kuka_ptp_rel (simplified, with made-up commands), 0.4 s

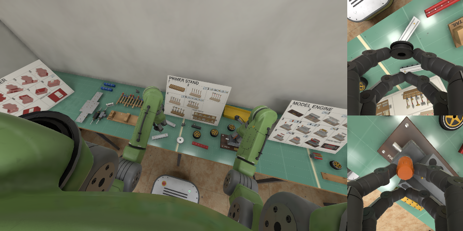R joints 13 -1 27 87 120 149 150, 467 -282 131, -1 1 -100, 73 -69 -1, 17, tips 19 -16 147, 18 17 146, -18 7 143, -18 -7 143. L joints -2 -40 79 73 58 -146 -61, 401 189 191, 0 1 -100, 51 86 1, 26, tips 18 16 147, 18 -26 146, -18 -6 144, -18 7 144. Torso joints 817. Base. Camera 98 17 848, 50 13 -85, 26 -97 0

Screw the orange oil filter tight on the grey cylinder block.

R: PTP_REL {A1 0.01, A2 0.06, A3 -0.08, A4 -0.02, A5 0.10, A6 -0.11, A7 0.09}
R: GRIP(24.8)
R: SET_thumb({thumb_x -0.1, thumb_y -15.3, thumb_z 3.7})
R: SET_index({index_x -1.0, index_y 19.8, index_z 5.6})
R: SET_middle({middle_x 0.0, middle_y 9.9, middle_z 1.9})
R: SET_ring({ring_x 0.0, ring_y -9.8, ring_z 1.9})
L: GRIP(11.0)
